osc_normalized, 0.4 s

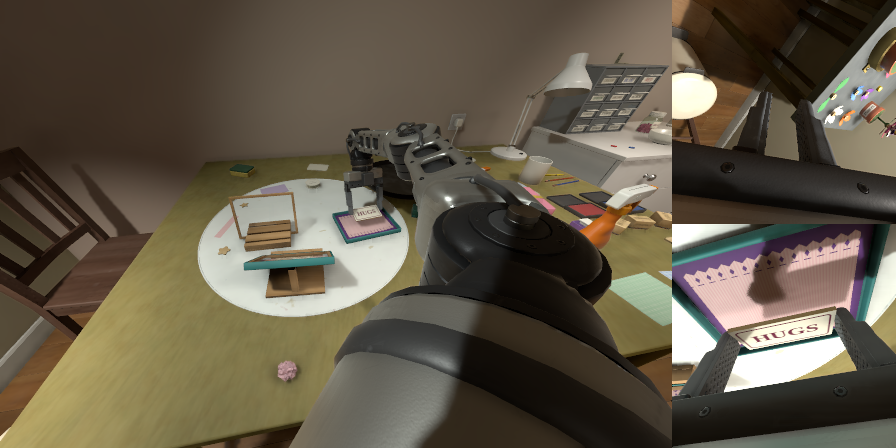R 336 -624 60, -29 24 -93, -63 -78 0, 89. L 410 442 165, 38 50 -78, 24 76 60, 24. Base. Head -57 38. Camera 87 -72 465, 43 -66 -62, -84 -55 0

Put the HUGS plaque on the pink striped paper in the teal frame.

[-0.001, 0.001, -0.074, 0.000, 0.000, 0.000, -0.56, 0.000, 0.000, 0.000, 0.000, 0.000, 0.000, 0.56, 0.000, 0.000, 0.000, 0.000, 0.000]
